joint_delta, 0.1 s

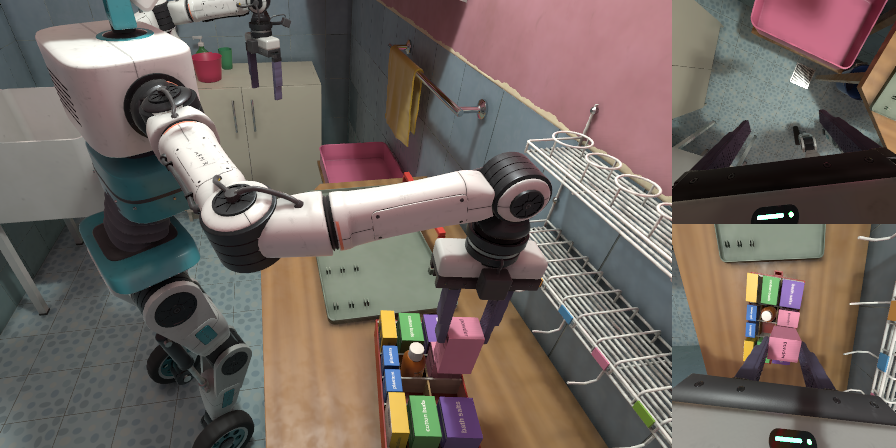R joints 101 103 -89 69 -96 101 -83, 234 -728 195, 1 1 -100, 75 -66 0, 52. L joints 97 44 -87 85 -86 98 -138, 521 257 226, 0 0 -100, 0 -100 0, 128. Torso joints 387. Base. Camera -160 -888 687, 52 60 -61, 76 -65 2

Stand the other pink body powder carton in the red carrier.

R492495495477496486483495 B500500500
